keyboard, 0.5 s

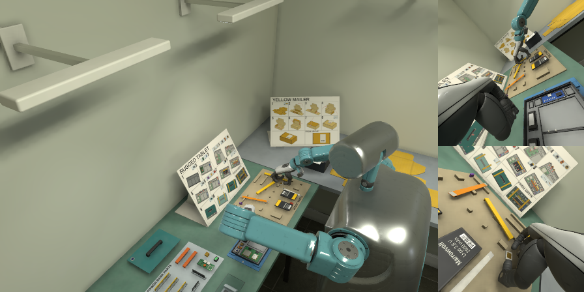R 304 1142 1377, 0 100 0, -89 0 45, 15, tips 17 26 106, 17 69 107, 6 43 74. L 111 1086 1052, 3 96 26, -12 26 -96, 0, tips 21 -44 80, 17 -47 124, 6 -43 74. Base. Camera 1145, -1 55 84, 100 2 0

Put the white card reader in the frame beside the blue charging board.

R> f1 x8 thumb 1 5 0 index 2 -5 0
